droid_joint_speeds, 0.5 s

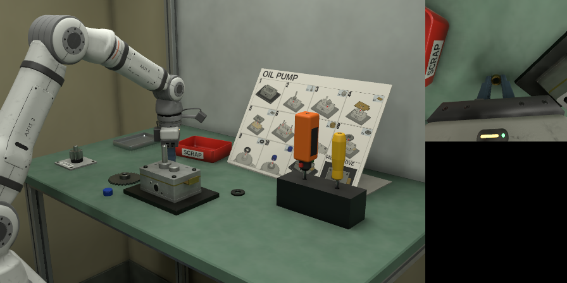R joints -13 29 92 0 59 53, 611 124 20, 0 0 -100, -65 -76 0, 20. Torso joints 378. Camera -181 -963 491, 63 72 -29, 75 -66 -2

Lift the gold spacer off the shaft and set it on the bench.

[0.00, 0.01, 0.01, 0.00, -0.02, 0.00, 1.00, 0.000]
